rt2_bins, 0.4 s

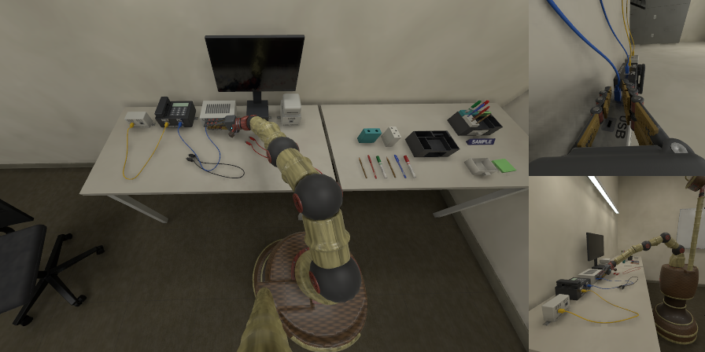R 806 487 44, 19 95 -24, 2 24 97, 22. Base. Camera 46 193 805, 48 -2 -88, -3 -100 0

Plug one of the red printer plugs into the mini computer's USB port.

0 115 107 160 101 128 144 212 128 128 128
